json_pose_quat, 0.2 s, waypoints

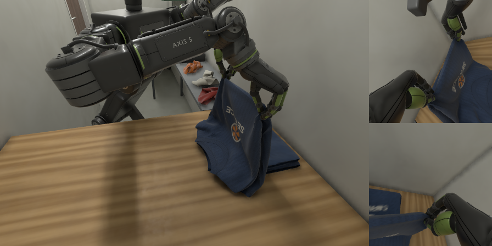R 577 -206 291, 11 1 -99, 98 14 11, 0, tips 19 42 123, 23 57 127, 8 49 127, -12 47 121, -28 50 109. L 422 -33 291, 11 2 -99, -99 -6 -11, 0, tips 14 -47 124, 16 -62 127, 4 -59 126, -12 -48 120, -28 -53 109. Base. Camera 562 -639 547, -34 70 -62, 89 45 2
{"right": {"position": [0.577, -0.206, 0.291], "rotation": [0.038, 0.656, 0.752, 0.041], "gripper": 0.000, "thumb": [0.019, 0.042, 0.123], "index": [0.023, 0.057, 0.127], "middle": [0.008, 0.049, 0.127], "ring": [-0.012, 0.047, 0.121], "little": [-0.028, 0.050, 0.109]}, "left": {"position": [0.422, -0.033, 0.291], "rotation": [0.044, -0.726, 0.686, -0.034], "gripper": 0.000, "thumb": [0.014, -0.047, 0.124], "index": [0.016, -0.062, 0.127], "middle": [0.004, -0.059, 0.126], "ring": [-0.012, -0.048, 0.120], "little": [-0.028, -0.053, 0.109]}, "base": [0.000, 0.000, 0.000]}

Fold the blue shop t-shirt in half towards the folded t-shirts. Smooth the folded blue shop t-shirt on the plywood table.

{"right": {"position": [0.559, -0.221, 0.308], "rotation": [0.036, 0.656, 0.753, 0.039], "thumb": [0.019, 0.073, 0.107], "index": [0.019, 0.034, 0.117], "middle": [0.005, 0.037, 0.120], "ring": [-0.012, 0.048, 0.121], "little": [-0.028, 0.049, 0.109]}, "left": {"position": [0.405, -0.049, 0.307], "rotation": [0.043, -0.726, 0.686, -0.034], "thumb": [0.020, -0.080, 0.106], "index": [0.019, -0.037, 0.117], "middle": [0.005, -0.047, 0.121]}}
